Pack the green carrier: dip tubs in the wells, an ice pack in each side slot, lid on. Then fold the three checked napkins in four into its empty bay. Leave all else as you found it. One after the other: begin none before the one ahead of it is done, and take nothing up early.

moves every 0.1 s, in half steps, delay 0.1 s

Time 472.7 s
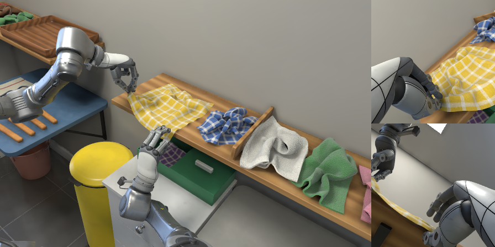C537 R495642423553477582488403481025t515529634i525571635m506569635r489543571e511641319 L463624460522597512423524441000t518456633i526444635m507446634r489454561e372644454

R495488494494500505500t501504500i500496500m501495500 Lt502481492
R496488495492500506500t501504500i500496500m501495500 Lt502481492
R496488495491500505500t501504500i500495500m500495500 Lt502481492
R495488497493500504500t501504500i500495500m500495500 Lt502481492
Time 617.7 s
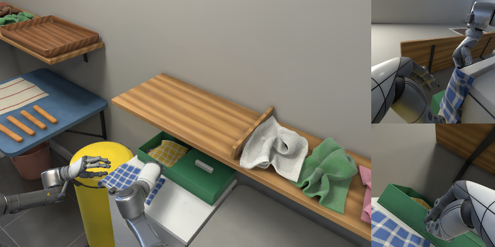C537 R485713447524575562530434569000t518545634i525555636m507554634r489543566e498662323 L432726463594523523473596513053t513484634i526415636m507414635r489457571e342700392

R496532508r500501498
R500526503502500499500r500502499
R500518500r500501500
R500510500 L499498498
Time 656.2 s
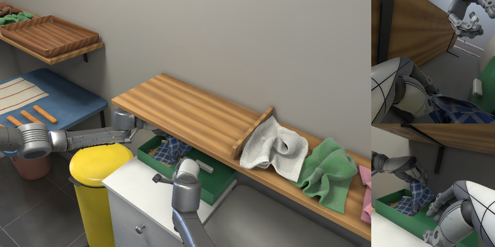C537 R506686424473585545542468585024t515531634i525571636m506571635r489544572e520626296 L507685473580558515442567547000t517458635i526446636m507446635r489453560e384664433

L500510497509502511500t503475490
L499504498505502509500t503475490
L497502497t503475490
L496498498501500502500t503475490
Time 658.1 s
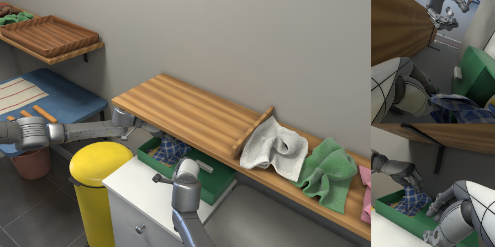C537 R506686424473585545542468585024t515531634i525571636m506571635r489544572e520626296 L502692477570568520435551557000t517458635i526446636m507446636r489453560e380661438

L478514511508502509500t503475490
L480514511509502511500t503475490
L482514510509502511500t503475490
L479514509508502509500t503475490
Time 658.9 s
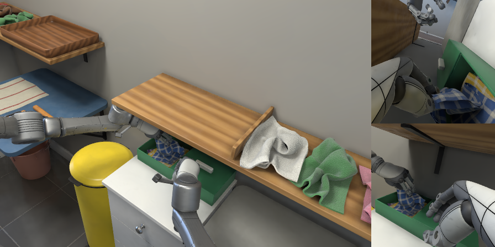C537 R506686424473585545542468585024t515531634i525571636m506571635r489544572e520626296 L494700483561574528431532564000t517458635i526446636m507446636r489453560e376658443

L487510506508502509500t503475490
L488508504506502508500t503475490
L491504502505502506500t503475490
L496502501t503475490
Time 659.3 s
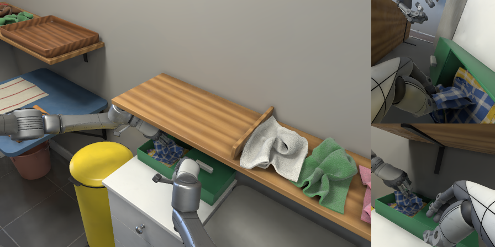C537 R506686424473585545542468585024t515531634i525571636m506571635r489544572e520626296 L492702484557576531430526567000t517458635i526446636m507446636r489453560e376657444

L497500500t503475490
L496498498t503475490
Lt503475490
Lt503475490
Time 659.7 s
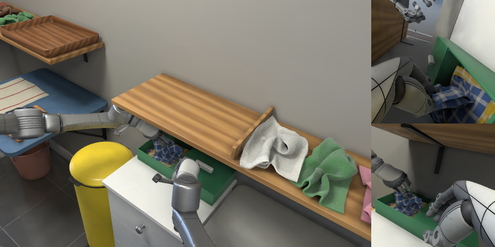C537 R506686424473585545542468585024t515531634i525571636m506571635r489544572e520626296 L492703484557577531430525567000t517458635i526446636m507446636r489453560e376656444

Lt503475490
Lt503475490
L500496497t503475490
L500492497499498496500t503475490
L502486493495494494500t503475490
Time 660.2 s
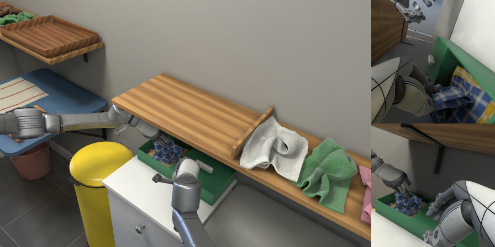C537 R506686424473585545542468585024t515531634i525571636m506571635r489544572e520626296 L493702484557576531430526566000t517458635i526446636m507446636r489453560e376657444

L504482492492492491500t503475490
L510476490489490486500t503475490
L511474488487490485500t503475490
L511474486489490486500t503475490
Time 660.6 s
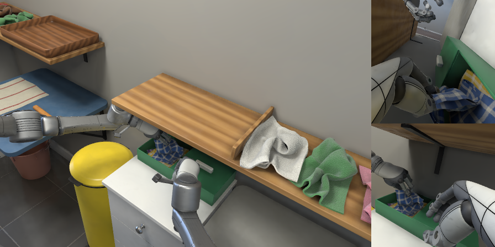C537 R506686424473585545542468585024t515531634i525571636m506571635r489544572e520626296 L495698482561574529428536559000t517458635i526446636m507446636r489453560e374660443

L514472486490488485500t503475490
L513474484490488485500t503475490
L513474484491490486500t503475490
L514474483491490486500t503475490
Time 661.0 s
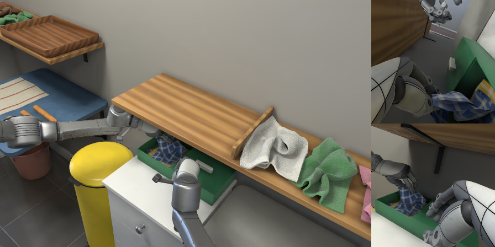C537 R506686424473585545542469585024t515531634i525571636m506571635r489544572e520626296 L498693479566569529428548550000t517458635i526446636m507446636r489453560e373664440

L514474483491488486500t503475490
L514476483493488485500t503475490
L516476482493490485500t503475490
L516478482493490485500t503475490
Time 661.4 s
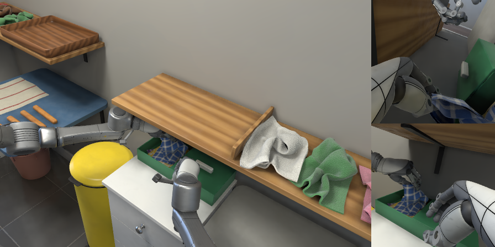C537 R506686424473585545542468585024t515531634i525571636m506571635r489544572e520626296 L502688476570564530430558541000t517458635i526446636m507446635r489453560e373668436

L516478482493490485500t503475490
L516480482493490485500t503475490
L518480480493490485500t503475490
L518482480494492487500t503475490
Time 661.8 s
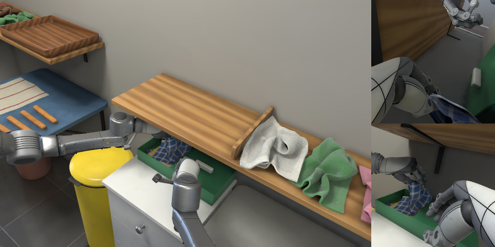C537 R506686424473585545542469585024t515531634i525571636m506571635r489544572e520626296 L507684472575558532434568532000t517458635i526446636m507446635r489453560e376672429

L516484482496494488500t503475490
L514490486495494491500t503475490
L510492490496496493500t503475490
L505494491499498496500t503475490
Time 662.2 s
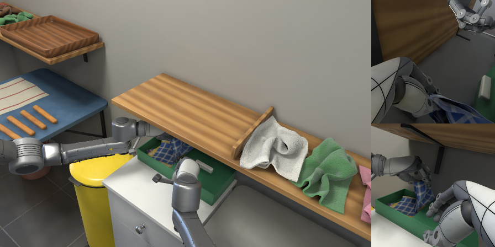C537 R506686424473585545542468585024t515531634i525571636m506571635r489544572e520626296 L510682469577555533437572528000t517458635i526446636m507446635r489453560e380675423

L502496493500498497500t503475490
Lt503475490
L497496500t503475490
Lt503475490
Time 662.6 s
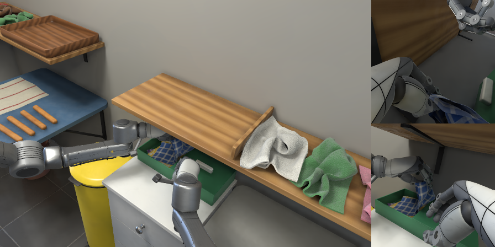C537 R506686424473585545542468585024t515531634i525571636m506571635r489544572e520626296 L511682469578554533438573527000t517458635i526446636m507447635r489453560e381676422

Lt503475490
Lt503475490
Lt503475490
L497500500t503475490
L499502498503500503500t503475490
L499506496504500507500t503475490
L499510496504500512500t503475490
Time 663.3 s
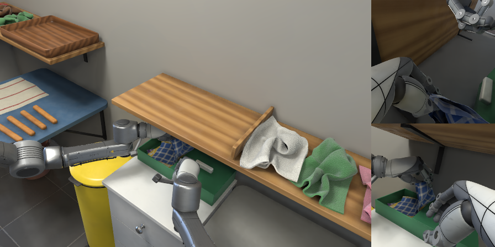C537 R506686424473585545542468585024t515531634i525571636m506571635r489544572e520626296 L511682468577555534436572528000t517458635i526446636m507446635r489453560e380675423

L497514497504500512500t503475490
L497514500504500512500t503475490
L496512501504502512500t503475490
L493512501504502512500t503475490
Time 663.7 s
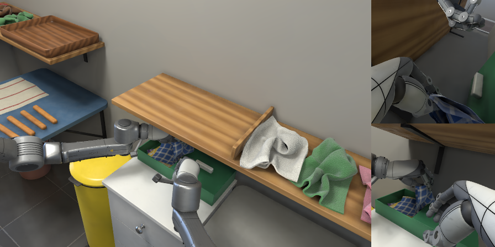C537 R506686424473585545542468585024t515531634i525571636m506571635r489544572e520626296 L511686468572560536430565531000t517458635i526446636m507446635r489453560e379672428

L491512502504502512500t503475490
L493508501505502509500t503475490
L494504502t503475490
L494502499501502504500t503475490
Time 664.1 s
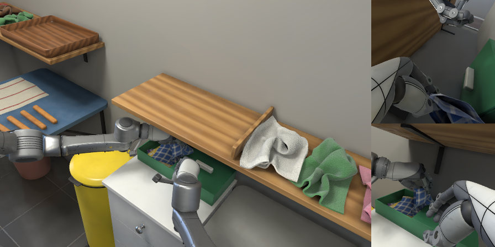C537 R506686424473585545542468585024t515531634i525571636m506571635r489544572e520626296 L510689469568564537426558534000t517458635i526446636m507446635r489453560e378669432

L494500499t503475490e507500496
L496498501500500500500t503475490e509502492
L496498498t503475490e508504491
Lt503475490e507498496
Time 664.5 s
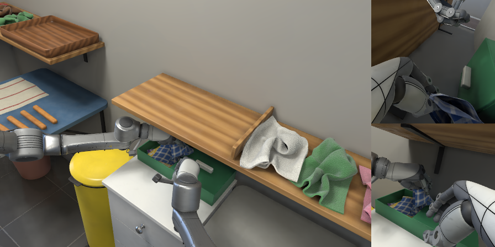C537 R506686424473585545542468585024t515531634i525571636m506571635r489544572e520626296 L510690469567564537426558534000t517458635i526446636m507446635r489453560e378669432

Lt503475490
Lt503475490
L497498500t503475490
Lt503475490
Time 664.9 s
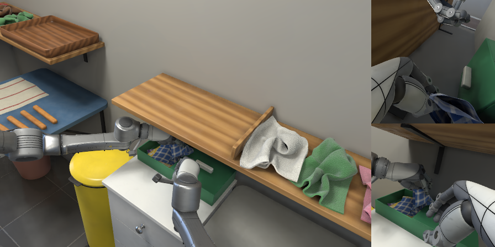C537 R506686424473585545542468585024t515531634i525571636m506571635r489544572e520626296 L510689469567564537426558534000t517458635i526446636m507446635r489453560e377669432

Lt503475490
Lt503475490
Lt503475490
L494496499t503475490
L491496502t503475490
L487496506t503475490
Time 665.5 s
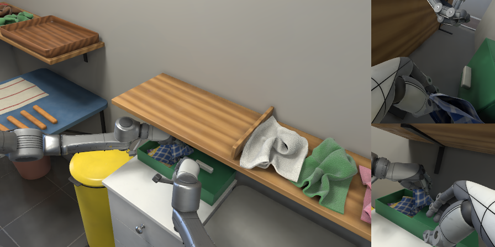C537 R506686424473585545542468585024t515531634i525571636m506571635r489544572e520626296 L510689469567564537426558534000t517458635i526446636m507446635r489453560e377669432

L480496511500502500500t503475490
L476496515t503475490
L473496514500502500500t503475490
L473498514503502503500t503475490
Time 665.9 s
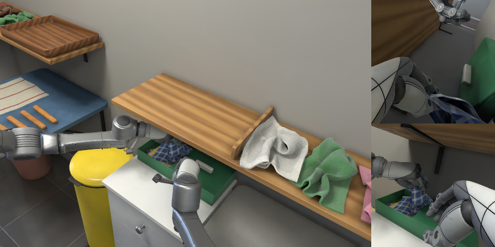C537 R506686424473585545542468585024t515531634i525571636m506571635r489544572e520626296 L506689472567565536426558535000t517458635i526446636m507446635r489453560e374670434

L474502516502502506500t503475490
L474504516502502506500t503475490
L474504516504502507500t503475490
L475506513504504507500t503475490
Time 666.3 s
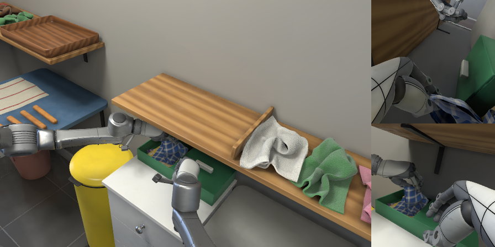C537 R506686424473585545542468585024t515531634i525571636m506571635r489544572e520626296 L501690475565566537424554537000t517458635i526446636m507446635r489453560e369668438

L476508515504502507500t503475490
L477512513505502509500t503475490
L479512512506502511500t503475490
L479514509505502509500t503475490
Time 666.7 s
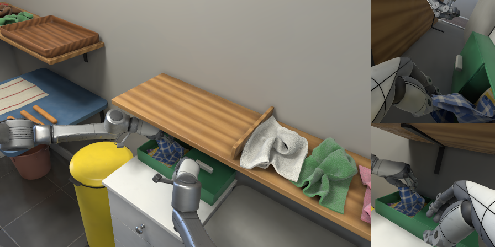C537 R506686424473585545542468585024t515531634i525571636m506571635r489544572e520626296 L497693478562569538422548540000t517458635i526446636m507446635r489453560e366665442

L478516511505502509500t503475490
L480516511504502512500t503475490
L482516510506502513500t503475490
L484516508507502512500t503475490
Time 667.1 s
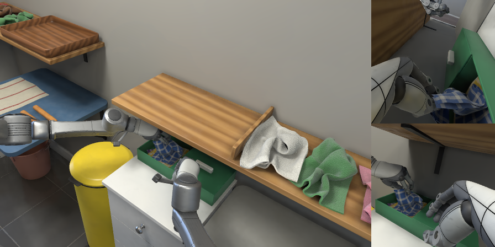C537 R506686424473585545542468585024t515531634i525571636m506571635r489544572e520626296 L493697481557572540419540543000t517458635i526446636m507446636r489453560e364662445

L485516507506502511500t503475490
L487512506506500511500t503475490
L490510503505500509500t503475490
L493504501502502506500t503475490
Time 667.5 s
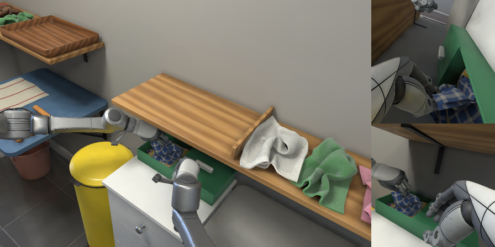C537 R506686424473585545542468585024t515531634i525571636m506571635r489544572e520626296 L490701483551575543416531545000t517458635i526446636m507446636r489453560e363659448

L494502502t503475490
Lt503475490
Lt503475490
Lt503475490
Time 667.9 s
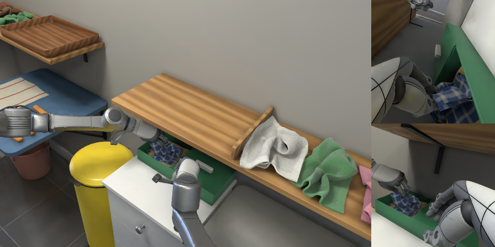C537 R506686424473585545542468585024t515531634i525571636m506571635r489544572e520626296 L489702483550575543416530546000t517458635i526446636m507446636r489453560e363659448

Lt503475490
Lt503475490
L499494496t503475490
L502492496499498498500t503475490
L505486493498498494500t503475490
L508482491494498489500t503475490
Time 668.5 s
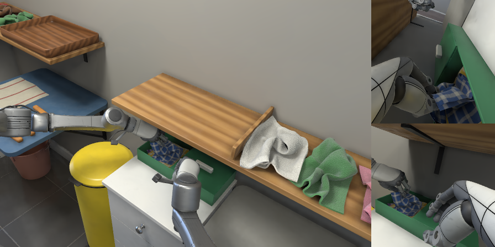C537 R506686424473585545542469585024t515531634i525571636m506571635r489544572e520626296 L490700482552574542417533545000t517458635i526446636m507446636r489453560e364659448

L510478490494498487500t503475490
L514474489493498485500t503475490
L515474487493498485500t503475490
L514476486493498485500t503475490
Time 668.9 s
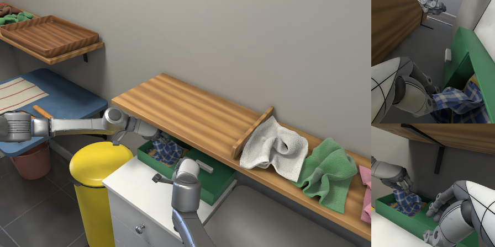C537 R506686424473585545542469585024t515531634i525571636m506571635r489544572e520626296 L493696480558572539420542542000t517458635i526446636m507446636r489453560e364663444

L516478485494498487500t503475490
L517478486494498487500t503475490
L519478485494500487500t503475490
L517478483494498487500t503475490
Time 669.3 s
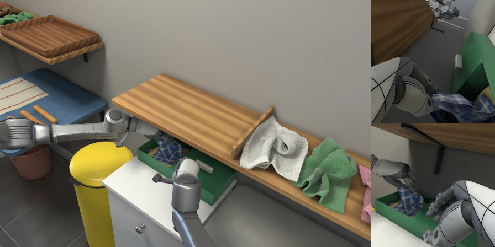C537 R506686424473585545542469585024t515531634i525571636m506571635r489544572e520626296 L498692477564568536424552539000t517458635i526446636m507446635r489453560e367667440

L519478482494498487500t503475490
L519480485494498487500t503475490
L519482485494498487500t503475490
L520484484494498487500t503475490
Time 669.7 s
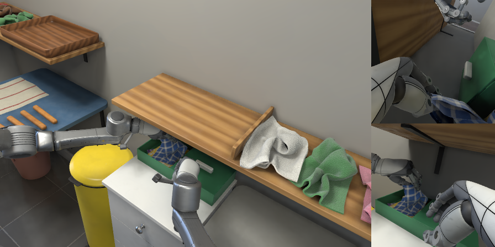C537 R506686424473585545542468585024t515531634i525571636m506571635r489544572e520626296 L502688474570563534429560535000t517458635i526446636m507446635r489453560e371671434

L522484482496498488500t503475490
L522482482496498488500t503475490
L520484484494498487500t503475490
L522488482494498487500t503475490
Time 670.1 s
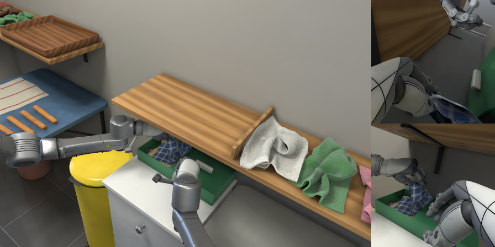C537 R506686424473585545542468585024t515531634i525571636m506571635r489544572e520626296 L508684470575558532434568532000t517458635i526446636m507446635r489453560e377674427

L522494482495498491500t503475490
L522498479498500494500t503475490
L522502479499500496500t503475490
L522506482499500496500t503475490
